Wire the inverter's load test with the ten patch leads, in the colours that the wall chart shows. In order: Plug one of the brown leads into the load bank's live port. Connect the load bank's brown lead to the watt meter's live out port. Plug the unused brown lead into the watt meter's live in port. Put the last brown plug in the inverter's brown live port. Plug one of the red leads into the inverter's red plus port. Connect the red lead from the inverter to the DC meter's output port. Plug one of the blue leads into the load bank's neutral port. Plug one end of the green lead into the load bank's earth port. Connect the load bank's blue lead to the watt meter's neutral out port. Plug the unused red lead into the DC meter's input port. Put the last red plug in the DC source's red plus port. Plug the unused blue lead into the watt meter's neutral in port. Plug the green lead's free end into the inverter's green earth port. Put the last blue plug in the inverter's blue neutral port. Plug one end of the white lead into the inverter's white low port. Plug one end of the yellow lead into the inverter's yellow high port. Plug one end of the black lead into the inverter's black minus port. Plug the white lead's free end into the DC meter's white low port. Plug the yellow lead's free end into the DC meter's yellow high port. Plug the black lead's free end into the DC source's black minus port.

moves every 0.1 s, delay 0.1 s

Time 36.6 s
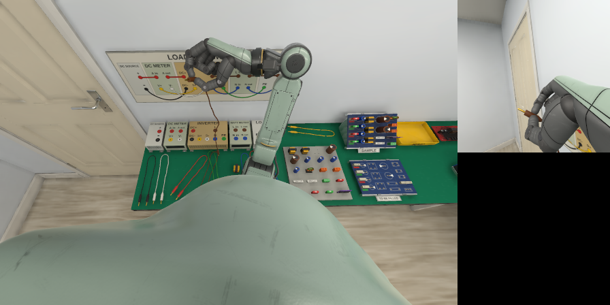C562 R477585350422556470442455568000t523544629i526567631m508555575r486552567e526642307 E515561

hold
hold
hold
hold
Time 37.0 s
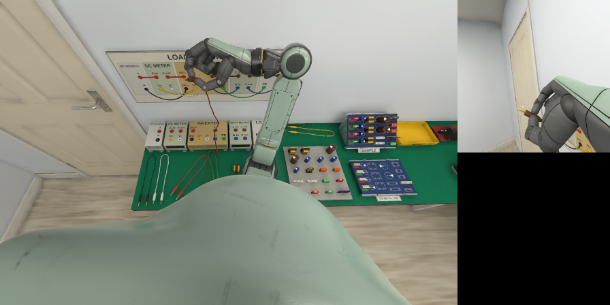C562 R477585350423556470442455568000t523544629i526567631m508555575r486552567e526642307 E515561

hold
hold
hold
hold
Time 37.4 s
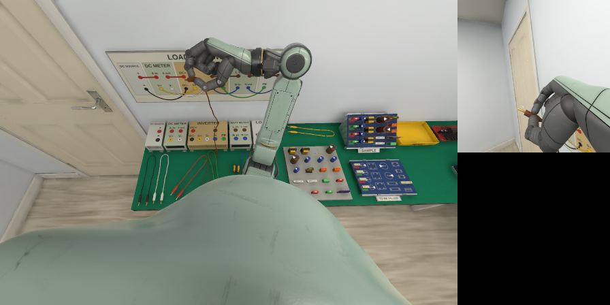C562 R477585350423556470442455568000t523544629i526567631m508555575r486552567e526642307 E515561

hold
hold
hold
hold
